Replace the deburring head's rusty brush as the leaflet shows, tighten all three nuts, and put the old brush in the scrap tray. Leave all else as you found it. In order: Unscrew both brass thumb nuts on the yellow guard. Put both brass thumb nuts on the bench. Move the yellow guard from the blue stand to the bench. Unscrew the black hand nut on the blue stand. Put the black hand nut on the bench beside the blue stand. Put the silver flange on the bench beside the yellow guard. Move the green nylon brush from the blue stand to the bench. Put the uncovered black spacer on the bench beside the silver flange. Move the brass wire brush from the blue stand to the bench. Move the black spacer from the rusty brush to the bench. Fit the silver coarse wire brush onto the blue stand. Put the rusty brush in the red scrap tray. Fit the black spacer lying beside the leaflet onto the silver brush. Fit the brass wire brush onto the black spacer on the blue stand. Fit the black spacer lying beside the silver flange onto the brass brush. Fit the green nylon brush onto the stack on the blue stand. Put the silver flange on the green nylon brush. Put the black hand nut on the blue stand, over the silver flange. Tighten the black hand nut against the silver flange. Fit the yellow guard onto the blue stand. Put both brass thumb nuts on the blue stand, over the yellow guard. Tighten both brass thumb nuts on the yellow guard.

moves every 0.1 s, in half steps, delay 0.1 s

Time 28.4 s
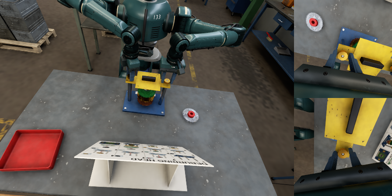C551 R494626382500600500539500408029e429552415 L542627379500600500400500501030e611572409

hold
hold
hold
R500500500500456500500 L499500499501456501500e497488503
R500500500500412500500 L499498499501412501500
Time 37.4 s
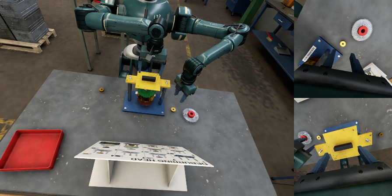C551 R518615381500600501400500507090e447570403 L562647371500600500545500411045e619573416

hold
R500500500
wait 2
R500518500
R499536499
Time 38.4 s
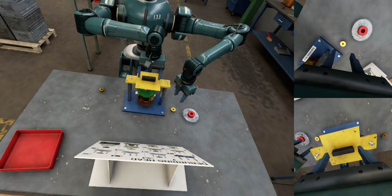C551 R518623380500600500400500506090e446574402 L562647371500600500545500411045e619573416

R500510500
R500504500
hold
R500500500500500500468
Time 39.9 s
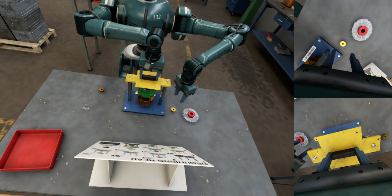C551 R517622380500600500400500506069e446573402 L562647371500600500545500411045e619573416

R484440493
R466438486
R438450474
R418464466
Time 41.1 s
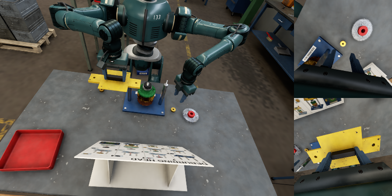C551 R474617363500600501400500506069e416576411 L562647371500600500545500411045e619573416

R436576476
R444578477
R449584480
R455590483
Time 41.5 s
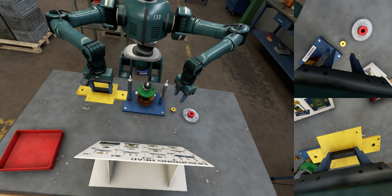C551 R461634357500600500400500506069e410585413 L562647371500600500545500411045e619573416

R463592486
R472594489
R477596491
R483594494
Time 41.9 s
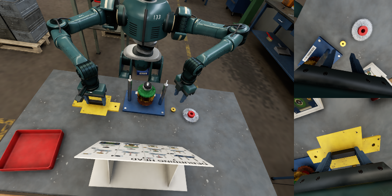C551 R454652354500600501400500506069e408592414 L562647371500600500545500411045e619573416

R490576496
R497554500
R500536500
R501526501 L500496500500504500518
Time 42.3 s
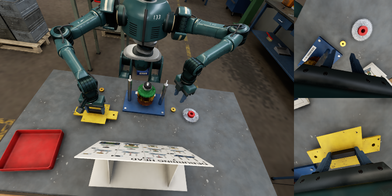C551 R451670353500600501400500506069e409600414 L562647371500600500545500411045e619573416

R500512500 L497482497500520500500
L492462494500540500500
L476446487500566500500
L460438480500588500500
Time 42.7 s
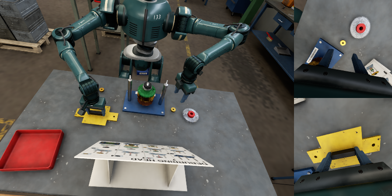C551 R451673353500600500400500506069e410602413 L562643371500600500531500405063e619572416

L449442480500596500500
L444450483500598500500e455480471
L439460487499598499500
L436462493499600499500
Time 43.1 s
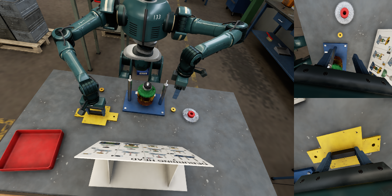C551 R451673353500600500400500506069e410602413 L550629366500600500456500410063e609567409

L438468500501598499500
L436472507500598500500
L435476517500600500500e459490481
L435480525500598500500
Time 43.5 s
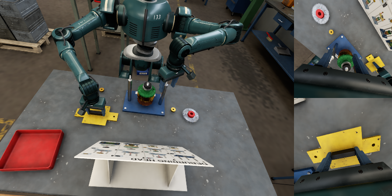C551 R451673353500600500400500506069e410602414 L536623367500600500407500463063e600566404

L436488535500598500500
L439500544500598500500
L447518549500596500500
L457532548500590500500e479514487
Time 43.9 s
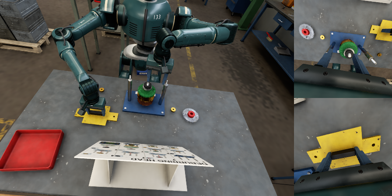C551 R451673353500600500400500506069e410602414 L525621373500600500403500526063e594567401

L472540534500570500500
L486538517500548500500
L497524506500526500500
hold
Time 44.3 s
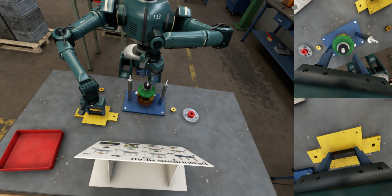C551 R451673353500600500400500506069e410602413 L518628381500600500430500571063e591571399

L500500500
hold
hold
R500504500499500499516 L500514500
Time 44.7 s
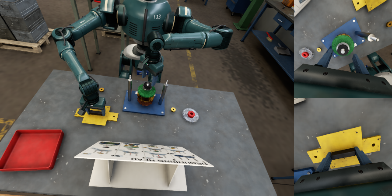C551 R451673353500600500400500506069e410602413 L518629381500600500433500574063e591571399

R500502500 L501530499
L501538499
R500498500 L501534499
L500526500
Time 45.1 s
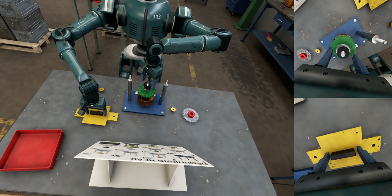C551 R451673354500600500400500506085e409602414 L518636381500600500433500574063e591575398

L500518500
hold
hold
hold
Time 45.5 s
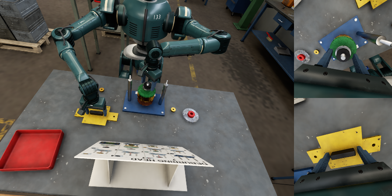C551 R451673354500600500400500506085e409602414 L518638381500600500433500574063e591576398

L500500500500500500466
hold
hold
hold
hold
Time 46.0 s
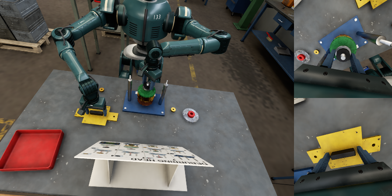C551 R451673354500600500400500506085e409602414 L518639381500600500433500574041e591576398

hold
hold
hold
R500474500 L501500499500454500500
R503450500 L501500499500410500500e497486503
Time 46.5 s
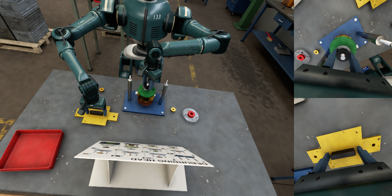C551 R451673354500600500400500506085e409602414 L518638381500600500430500572040e591576398

R518442502e501468496 L501500499500392500500
R538446507 L501500499501390501500
R561448510 L501500499501390501500
R573454512 L501500499501390501500
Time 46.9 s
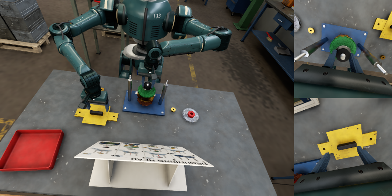C551 R459660355500600500400500506085e411595412 L518638381500600500400500491040e590572398

R565460509 L500500497501392501500
R544474507 L499500499499392501500e499482507
R523486503e511488492 L499500499499390501500
R507496501e506492494 L499500499499392501500
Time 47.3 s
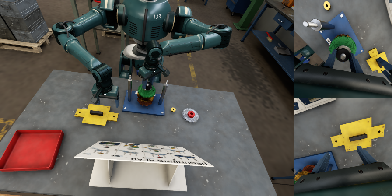C551 R469653357500600500400500506085e415593410 L518638381500600500430501428040e589570399

L499500499499392501500
L499500499499392501500e496480504
L499500499499392501500
L499500499499392501500
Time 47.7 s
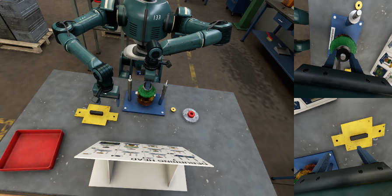C551 R469653357500600500400500506085e416592409 L518638381500600501513501401040e588566400

L499500499499392501500e493478507
L499500499499392501500
L499500499499390501500
L500500497500392500500
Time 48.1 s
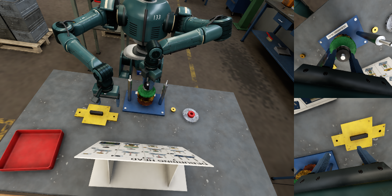C551 R469653357500600500400500506085e416592409 L518638381500600501580500441040e587561401

L499500499500392500500e489474508
L500500497500392500500
L499500499500392500500
L500500497500390500500
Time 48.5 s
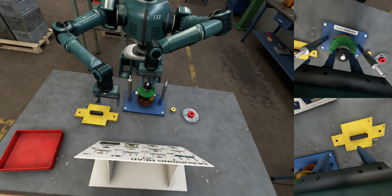C551 R469653357500600500400500506085e416592409 L518638381500600501599500517040e585556403

L499500499500392500500
L499500499500390500500
L499500499500392500500e480468514
L499502499500398500510
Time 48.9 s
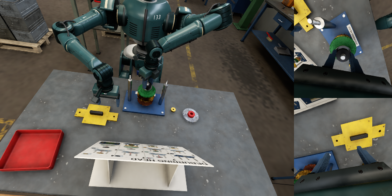C551 R469653357500600500400500506085e416592409 L518638381500600500556500583040e581551405

L499502499500436500509
L501500499500476500500
hold
L501500501500508500500
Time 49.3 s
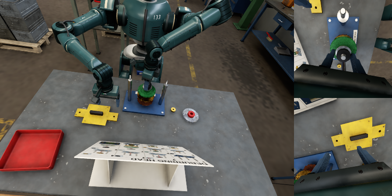C551 R469653357500600500400500506085e416592409 L518638381500600500530500595049e580549407

L499500501499546499500
L500500500499586499500
L500500500500606500500
L500500500500608500500
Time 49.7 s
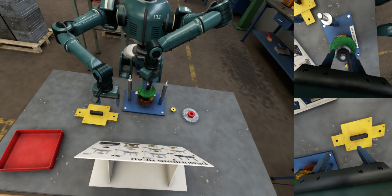C551 R469653357500600500400500506085e416592409 L518638381500600500566500575049e581551405

L500500500500608500500
L500502500500608500500
L500502500500608500500e509520492
L500500500499608499500
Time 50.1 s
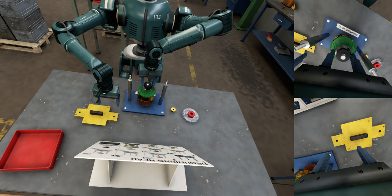C551 R469653357500600500400500506085e416592409 L518638381500600500600500493049e586558402

L500498500499608499500
L500500500500608500500
L501500499500608500500
L501500499500608500500
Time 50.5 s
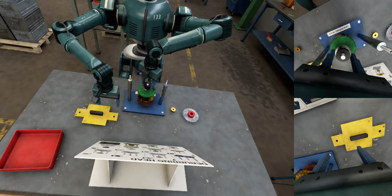C551 R469653357500600500400500506085e416592409 L518638381500600500572500431049e587562401

L500500500500608500500e504516496
L500502500500608500500
L500500500499608499500
L500500500499608499500
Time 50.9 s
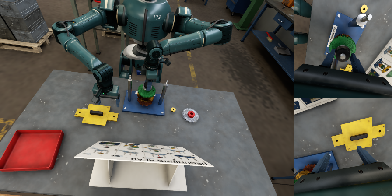C551 R469653357500600500400500506085e416592409 L518638381500600500490500401049e589567400

L499500501501608499500e501514496
L500500500501610499500
L500500500500610500500
L500500500500606500500
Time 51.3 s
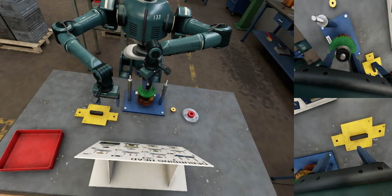C551 R469653357500600500400500506085e416592409 L518638381500600500421500439049e590571399

L500500500500608500500e500510497
L500500500500608500500
L500502500500608500500
L500502500500608500500
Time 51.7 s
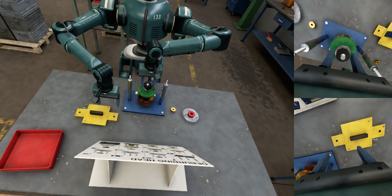C551 R469653357500600500400500506085e416592409 L518638381500600500400500504049e590573398

L500500500499610499500e501508499
L500500500499602499500
L500498500500564500500
L500500500500522500500
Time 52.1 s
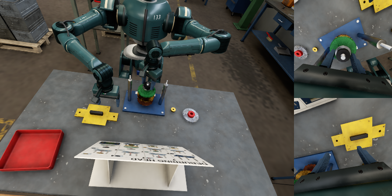C551 R469653357500600500400500506085e416592409 L518638381500600500432500573049e591576398

hold
L500500500500500500480
L500500500
hold
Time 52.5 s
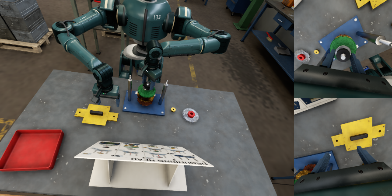C551 R469653357500600500400500506085e416592409 L518638381500600500433500574044e591576398

hold
hold
hold
L501500499500454500500
L501500499500410500500
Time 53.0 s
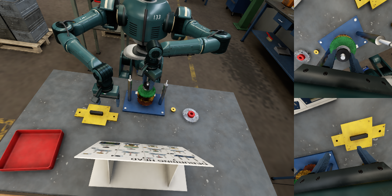C551 R469653357500600500400500506085e416592409 L518638381500600500430500572041e591576398

L501500499500392500500e497484503
L501500499500392500500
L501500499500390500500
L500500500501390501500e497484503
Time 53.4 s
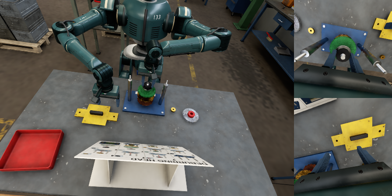C551 R469653357500600500400500506085e416592409 L518638381500600500400500502041e590573398

L500500500501390501500
L500500500500392500500
L499500499500392500500
L499500499500390500500e496482504
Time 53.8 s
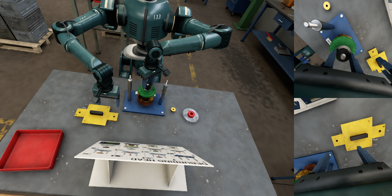C551 R469653357500600500400500506085e416592409 L518638381500600500430500429041e590570399

L499500499500392500500
L499500499500392500500
L499500499499392501500e494480506
L499500499499390501500
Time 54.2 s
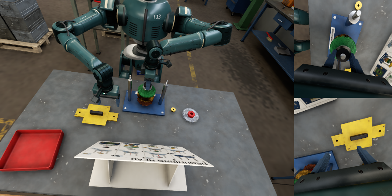C551 R469653357500600500400500506085e416592409 L518638381500600500513500401041e589566400

L499500499500392500500
L499500499500392500500e491478506
L499500499499392501500
L499502499499390501500
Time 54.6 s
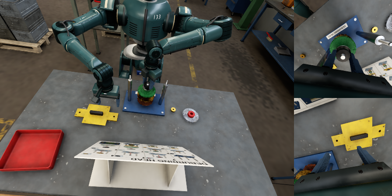C551 R469653357500600500400500506085e416592409 L518638381500600500580500441041e587561401

L500502497500390500500
L500502497500392500500e487474510
L500502497500392500500
L500502497500392500500
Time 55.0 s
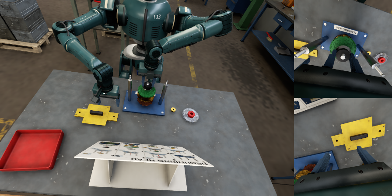C551 R469653357500600500400500506085e416592409 L518638381500600500598500517041e585556403

L500502497499392501500
L500502497499390501500
L500502497500392500500e480470514
L500502497500400500510
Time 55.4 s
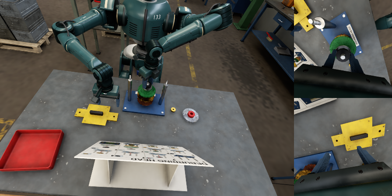C551 R469653357500600500400500506085e416592409 L518638381500600501556499583041e581551405

L500502497500436500508
hold
hold
L500500503500508500500
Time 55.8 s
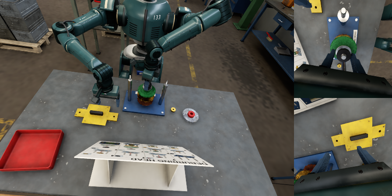C551 R469653357500600500400500506085e416592409 L518638380500600501530499595049e580549406

L500500503500544500500
L500500500500586500500
L501500499500604500500
L500500500500608500500
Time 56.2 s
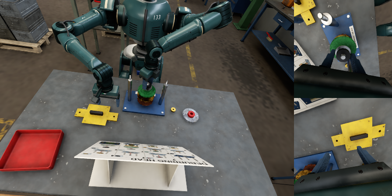C551 R469653357500600500400500506085e416592409 L518638381500600501574499567049e583553404

L500500500500608500500
L500500500500608500500
L500500500499608501500e510518493
L500500500499608501500
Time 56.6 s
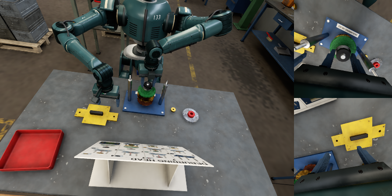C551 R469653357500600500400500506085e416592409 L518638381500600501600500504049e585558403

L500500500499608499500
L500500500499608499500
L500500500500610500500
L500500500500610500500
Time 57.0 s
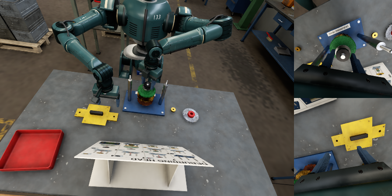C551 R469653357500600500400500506085e416592409 L518638381500600500572500431049e587562401

L501500499500608500500e504516496
L500500500500608500500
L500500500500608500500
L500500500500608500500
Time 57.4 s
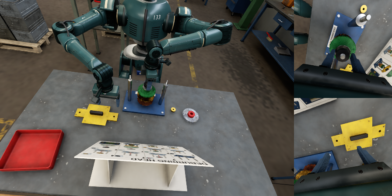C551 R469653357500600500400500506085e416592409 L518638381500600500489500401049e589567400

L500500500500608500500e501512496
L500502500499608499500
L500500500499608499500
L500500500501608499500
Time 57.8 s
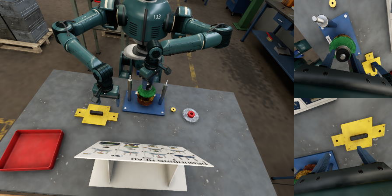C551 R469653357500600500400500506085e416592409 L518638381500600500428500431049e590569399

L500500500500608500500
L500500500500608500500e501510499
L500500500500610500500
L500500500500608500500
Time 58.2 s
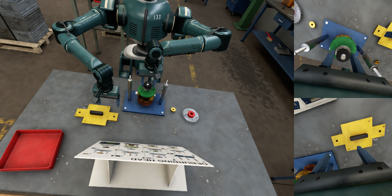C551 R469653357500600500400500506085e416592409 L518638381500600500400500504049e591573398

L500500500499608499500
L500500500499602499500e497508497
L499500501500564500500
hold
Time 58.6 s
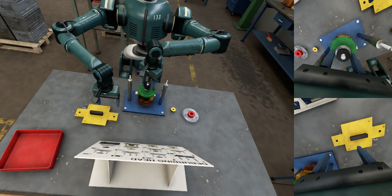C551 R469653357500600500400500506085e416592409 L518638381500600500430500571049e591576398

hold
L500500500500500500480
hold
hold
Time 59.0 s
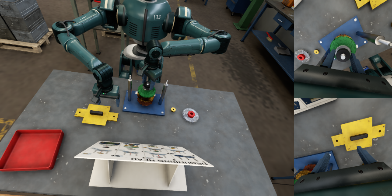C551 R469653357500600500400500506085e416592409 L518638381500600500433500574043e591576398

L501500499
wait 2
L501500499500454500500
L501500499500410500500
L501500499500392500500e497484503
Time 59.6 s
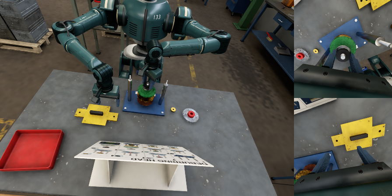C551 R469653357500600500400500506085e416592409 L518638381500600500418500558041e591575398

L501500499500390500500
L501500499500390500500
L501500499500392500500e497484503
L500500500501390501500
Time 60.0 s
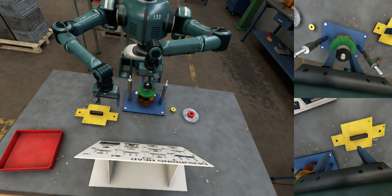C551 R469653357500600500400500506085e416592409 L518638381500600500400500491041e590573398

L500500500501390501500
L499500499500392500500
L499500499500392500500e496482504
L499500499500390500500
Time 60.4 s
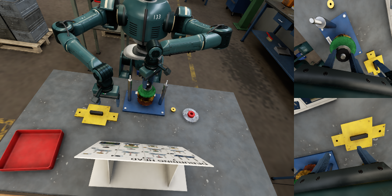C551 R469653357500600500400500506085e416592409 L518638381500600500437500422041e590570399

L499500499500392500500
L499500499499392501500e494480506
L499500499499392501500
L499500499500392500500
